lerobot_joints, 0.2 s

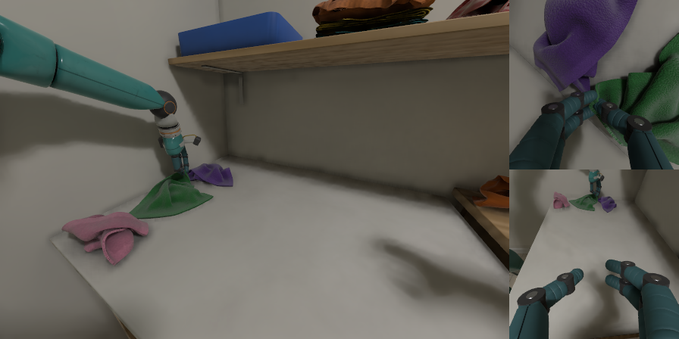R joints 31 59 -10 100 108 -74 27, 457 -221 978, 15 80 -57, 99 -10 12, 29, tips 0 -23 145, 12 23 146, -12 23 146. L joints 70 65 -80 55 87 -57 43, 582 518 821, 23 15 -96, -79 -55 -27, 0, tips 0 7 146, 12 -4 147, -12 -5 147. Torso joints 484. Base. Head 26 24. Camera 191 40 1074, 82 40 -41, 43 -90 0
{"right_j1.pos": 30.8, "right_j2.pos": 58.7, "right_j3.pos": -10.0, "right_j4.pos": 100.0, "right_j5.pos": 108.3, "right_j6.pos": -74.4, "right_j7.pos": 26.5, "right_grip.pos": 23, "right_thumb_x.pos": 0.0, "right_thumb_y.pos": -23.0, "right_thumb_z.pos": 144.9, "right_index_x.pos": 11.5, "right_index_y.pos": 23.2, "right_index_z.pos": 145.9, "right_middle_x.pos": -11.5, "right_middle_y.pos": 22.6, "right_middle_z.pos": 146.1, "left_j1.pos": 69.8, "left_j2.pos": 64.7, "left_j3.pos": -79.8, "left_j4.pos": 55.0, "left_j5.pos": 87.3, "left_j6.pos": -56.8, "left_j7.pos": 43.3, "left_grip.pos": 0, "left_thumb_x.pos": 0.0, "left_thumb_y.pos": 6.9, "left_thumb_z.pos": 146.2, "left_index_x.pos": 11.5, "left_index_y.pos": -3.8, "left_index_z.pos": 147.2, "left_middle_x.pos": -11.5, "left_middle_y.pos": -4.8, "left_middle_z.pos": 147.4, "t1.pos": 483.7, "forward.pos": 0.0, "left.pos": 0.0, "turn_left.pos": 0.0, "pan.pos": 25.8, "tilt.pos": 24.1}

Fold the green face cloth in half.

{"right_j1.pos": 30.2, "right_j2.pos": 58.2, "right_j3.pos": -10.0, "right_j4.pos": 100.6, "right_j5.pos": 108.3, "right_j6.pos": -73.9, "right_j7.pos": 26.7, "right_grip.pos": 19, "right_thumb_x.pos": 0.0, "right_thumb_y.pos": -22.4, "right_thumb_z.pos": 145.0, "right_index_x.pos": 11.5, "right_index_y.pos": 22.0, "right_index_z.pos": 146.1, "right_middle_x.pos": -11.5, "right_middle_y.pos": 21.4, "right_middle_z.pos": 145.9, "left_j1.pos": 72.8, "left_j2.pos": 68.1, "left_j3.pos": -81.8, "left_j4.pos": 60.3, "left_j5.pos": 88.0, "left_j6.pos": -58.4, "left_j7.pos": 45.1, "left_grip.pos": 0, "left_thumb_x.pos": 0.0, "left_thumb_y.pos": -5.2, "left_thumb_z.pos": 141.1, "left_index_x.pos": 11.5, "left_index_y.pos": 6.0, "left_index_z.pos": 143.0, "left_middle_x.pos": -11.5, "left_middle_y.pos": 4.8, "left_middle_z.pos": 143.2, "t1.pos": 483.4, "forward.pos": 0.0, "left.pos": 0.0, "turn_left.pos": 0.0, "pan.pos": 25.8, "tilt.pos": 24.1}
